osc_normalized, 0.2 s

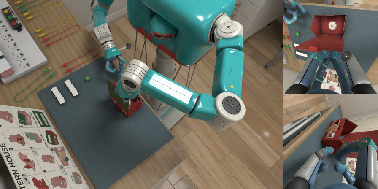R 327 -23 74, 30 86 -42, 89 -9 44, 6, tips 0 0 123, 19 0 91, 0 19 91, -19 0 91. L 432 129 215, -1 -26 -97, -68 71 -18, 2, tips 0 8 123, 7 0 124, 0 -8 124, -6 0 123. Base. Camera 707 453 1017, -35 -31 -88, -71 71 4

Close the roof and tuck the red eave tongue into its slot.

[0.000, 0.000, 0.000, 0.000, 0.000, 0.000, 0.90, 0.000, 0.000, 0.000, 0.000, 0.000, 0.000, 0.000, 0.000, 0.000, 0.000, 0.000, 0.000, -0.067, 0.002, -0.012, 0.000, 0.000, 0.000, 1.00, 0.000, 0.000, 0.000, 0.000, 0.000, 0.000, 0.000, 0.000, 0.000, 0.000, 0.000, 0.000, 0.000, 0.000, 0.000]
